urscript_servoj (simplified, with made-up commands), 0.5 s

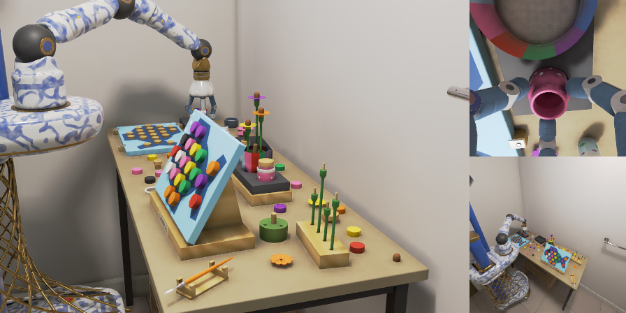R joints -41 68 -29 65 34 55 47, 591 262 59, -1 1 -100, 78 -63 -1, 40, tips 0 -28 147, 24 14 147, -24 14 146. Torso joints 573. Base. Camera 125 -1624 535, 28 91 -30, 95 -30 -1
servoj([-0.7125, 1.1796, -0.5025, 1.1372, 0.5874, 0.9628, 0.8238])
rq_move(183)
set_thumb([0.000, -0.028, 0.147])
set_index([0.024, 0.014, 0.147])
set_middle([-0.024, 0.014, 0.146])
set_torso([0.573])
set_base([0.000, 0.000, 0.0000])

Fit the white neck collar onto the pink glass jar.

servoj([-0.7367, 0.9826, -0.5570, 1.4381, 0.6129, 0.8964, 0.7371])
rq_move(156)
set_thumb([0.000, -0.036, 0.147])
set_index([0.031, 0.018, 0.147])
set_middle([-0.030, 0.018, 0.146])
set_torso([0.570])
set_base([0.000, 0.000, -0.0001])
